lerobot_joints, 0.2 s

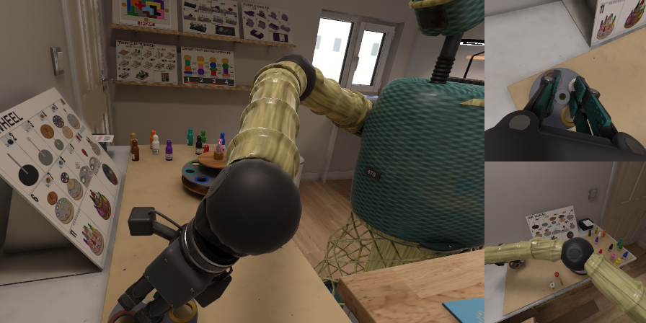R joints 110 -19 63 50 -87 -89 -70, 878 287 962, 41 -41 -82, -71 -71 0, 26. Torso joints 535. Camera 882 577 1282, -36 -86 -38, -93 35 9
{"j1.pos": 109.7, "j2.pos": -19.1, "j3.pos": 62.7, "j4.pos": 50.3, "j5.pos": -86.9, "j6.pos": -89.3, "j7.pos": -70.3, "grip.pos": 24, "t1.pos": 534.8}

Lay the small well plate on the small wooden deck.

{"j1.pos": 113.8, "j2.pos": -12.8, "j3.pos": 63.8, "j4.pos": 61.5, "j5.pos": -86.1, "j6.pos": -89.6, "j7.pos": -66.4, "grip.pos": 16, "t1.pos": 537.0}
